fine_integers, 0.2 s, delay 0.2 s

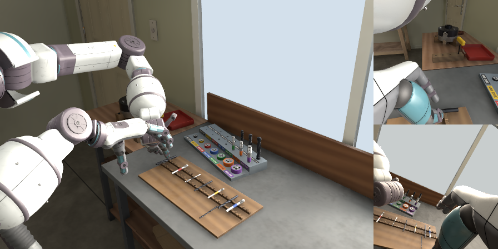R 577 162 282, 12 38 -92, 58 72 37, 119, tips 21 -14 152, 30 130 154, 6 130 154. L 430 511 62, 20 45 -87, 94 -33 5, 6, tips 21 -39 153, 24 -76 155, 9 -55 92. Base. Camera 1068 -556 790, -40 81 -44, 91 42 -5
57725,16182,28248,-9737,-29106,-6358,11900,2134,-1360,15191,2993,12964,15359,573,13009,15448,43041,51052,6176,-22866,-16391,-6420,599,2111,-3913,15288,2369,-7648,15499,893,-5458,9240,0,0,0

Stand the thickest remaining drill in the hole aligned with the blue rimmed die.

57788,16191,28234,-9738,-29102,-6357,11900,2125,-1353,15192,2996,12954,15362,572,13023,15453,42955,51495,3455,-22813,-16544,-6525,597,2120,-3911,15285,2342,-7624,15497,893,-5468,9241,13,-19,0
